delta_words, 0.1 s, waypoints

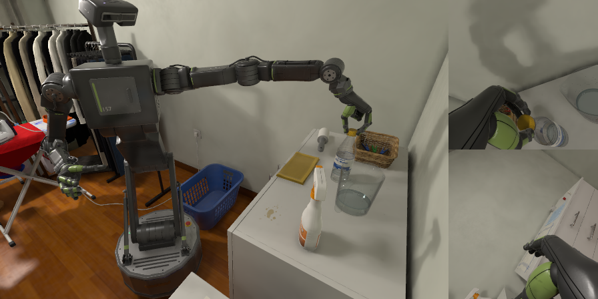R -434 408 579, 98 -13 -16, -18 -12 -98, 96, tips 15 -12 123, 21 105 124, 4 106 125, -13 107 122, -28 105 102. L 440 345 726, -1 100 1, -97 -1 25, 21, tips 16 -29 124, 25 -64 125, 5 -67 125, -10 -43 56, -22 -42 51. Camera 562, -1 49 87, 100 3 0

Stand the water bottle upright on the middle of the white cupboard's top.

R right 0 tipaway 0t500500500i500501499m500500500r500500500l500501500 L left 1 down 2 tipaway 0 close 15t504462482i496519493m500523489r500500500l501501501
